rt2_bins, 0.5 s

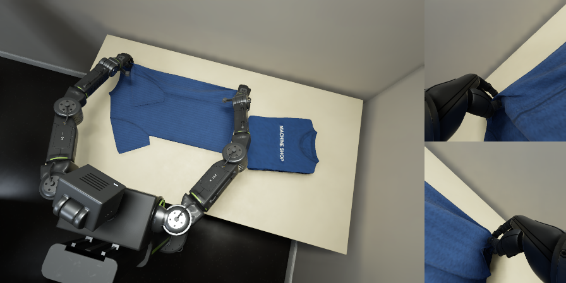R 745 -313 25, 17 0 -99, 99 -1 17, 0, tips 22 45 100, 18 56 108, 4 34 100, -11 38 102, -23 40 92. L 754 305 24, 17 0 -99, -99 1 -17, 0, tips 14 -39 101, 17 -52 106, 0 -48 105, -11 -45 103, -24 -44 92. Base. Camera 144 -288 1156, 26 4 -96, 26 -97 3

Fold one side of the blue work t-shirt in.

0 130 129 129 128 125 128 255 126 119 139 129 134 133 128 132 130 128 130 128 128 130 128 130 128 128 128 125 127 255 126 137 138 128 123 132 128 125 130 128 127 128 128 126 128 128 128 128
